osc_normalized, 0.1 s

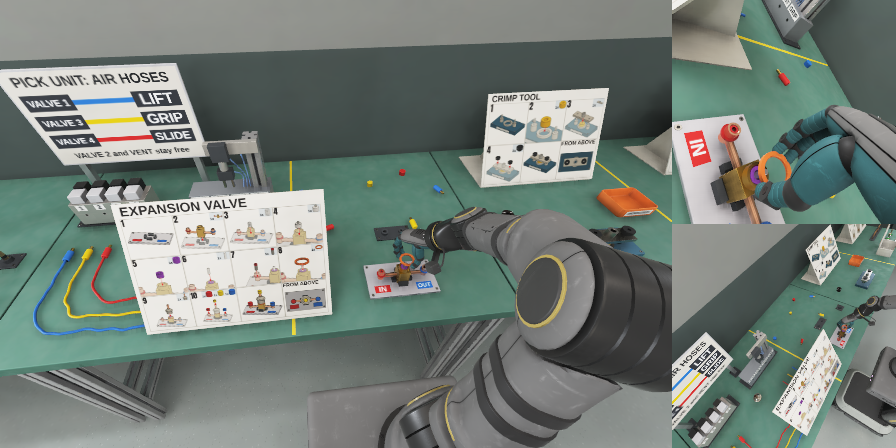R 424 -65 89, 0 0 -100, 86 51 0, 30, tips 13 17 105, 18 59 105, 3 60 105. Base. Camera 19 150 656, 69 -8 -72, -11 -99 0

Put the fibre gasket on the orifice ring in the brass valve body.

[-0.001, 0.000, 0.003, 0.003, 0.003, -0.002, 0.63, 0.000, 0.000, 0.000, 0.000, 0.000, 0.000, 0.000, 0.000, 0.000, 0.000, 0.000, 0.000]
